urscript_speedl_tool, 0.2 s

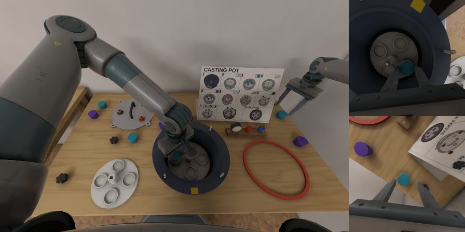R 646 538 525, 0 100 0, -47 0 88, 76. L 6 538 232, 0 100 0, -77 0 -63, 48. Base. Camera 604, 0 76 65, 100 0 0

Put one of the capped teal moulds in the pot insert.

speedl(in_tool([0.002, -0.001, 0.000, 0.00, 0.00, 0.00]), a=5) # right
rq_move(104) # right
speedl(in_tool([-0.002, 0.002, 0.000, 0.00, 0.00, 0.00]), a=5) # left
rq_move(180) # left
set_base([0.000, 0.000, 0.00])
